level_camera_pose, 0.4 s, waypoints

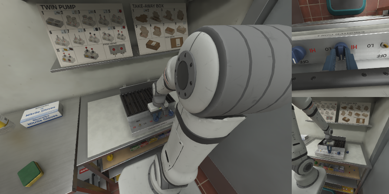R 69 534 389, 0 100 0, -92 0 -38, 21. Base. Camera 1542, 0 68 73, 100 0 0
R517633347500600500408500462021 B500500500

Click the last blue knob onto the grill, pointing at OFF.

R521624351497600501409498458021
